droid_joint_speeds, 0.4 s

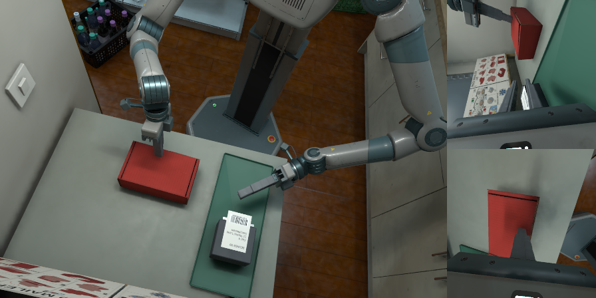R joints 34 18 -40 101 36 -100 118, 612 -91 945, 20 17 -97, -93 -28 -24, 0. L joints 22 56 -68 108 -71 -20 36, 584 207 951, 80 -56 -23, -24 6 -97, 23. Torso joints 892. Base. Camera 960 189 1909, -44 -10 -89, -51 85 15

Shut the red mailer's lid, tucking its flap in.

[-0.03, 0.00, -0.02, -0.05, -0.03, 0.07, -0.02, 1.00, 0.45, 0.19, -0.59, -0.40, -1.61, -0.33, 1.68, 0.78, 0.001, 0.000, 0.000, 0.000]
